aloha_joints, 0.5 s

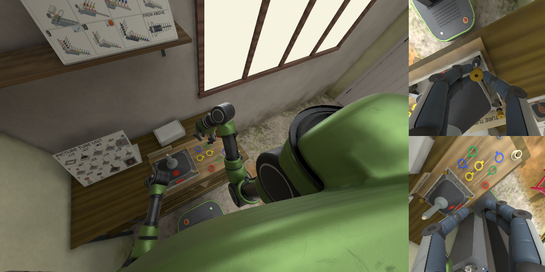R joints 5 -1 137 36 -109 141, 419 -189 1194, 0 0 -100, -58 -81 0, 29, tips 0 -24 145, 12 22 146, -12 23 146. L joints -27 -13 101 -40 -87 -90, 376 150 922, 0 0 -100, 49 87 0, 14, tips 0 17 146, 12 -15 147, -12 -13 146. Torso joints 829. Base. Camera 94 -30 1820, 47 -23 -85, -43 -90 0
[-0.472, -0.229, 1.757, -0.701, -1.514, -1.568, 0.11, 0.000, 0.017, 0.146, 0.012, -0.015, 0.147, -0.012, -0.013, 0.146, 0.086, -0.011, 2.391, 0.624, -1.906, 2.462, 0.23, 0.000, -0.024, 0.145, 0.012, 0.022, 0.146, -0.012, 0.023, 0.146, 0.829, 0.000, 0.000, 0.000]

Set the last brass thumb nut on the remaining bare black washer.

[-0.477, -0.218, 1.675, -0.704, -1.462, -1.519, 0.00, 0.000, 0.009, 0.143, 0.012, -0.006, 0.144, -0.012, -0.008, 0.144, 0.087, -0.011, 2.392, 0.624, -1.907, 2.462, 0.23, 0.000, -0.024, 0.146, 0.012, 0.022, 0.146, -0.012, 0.023, 0.147, 0.829, 0.000, 0.000, 0.000]
